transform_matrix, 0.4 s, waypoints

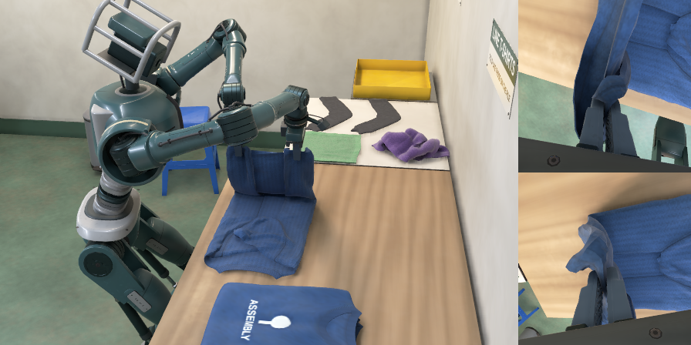R 498 -8 1001, 4 25 -97, -21 -94 -25, 7. L 323 34 1000, 5 23 -97, -21 -95 -23, 5. Base. Camera 357 -1745 1836, 1 89 -46, 100 -3 -2
right matrix: 0.977 -0.210 0.045 0.498 -0.214 -0.944 0.249 -0.008 -0.010 -0.253 -0.967 1.001; gripper: 0.007
left matrix: 0.978 -0.205 0.048 0.323 -0.211 -0.950 0.229 0.034 -0.001 -0.234 -0.972 1.000; gripper: 0.005
base: 0.000 0.000 0.000

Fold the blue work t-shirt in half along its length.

right matrix: 0.977 -0.210 0.046 0.499 -0.215 -0.944 0.250 -0.008 -0.009 -0.254 -0.967 1.002
left matrix: 0.977 -0.205 0.049 0.323 -0.211 -0.951 0.227 0.034 0.000 -0.232 -0.973 1.000; gripper: 0.000
base: -0.016 -0.067 0.000
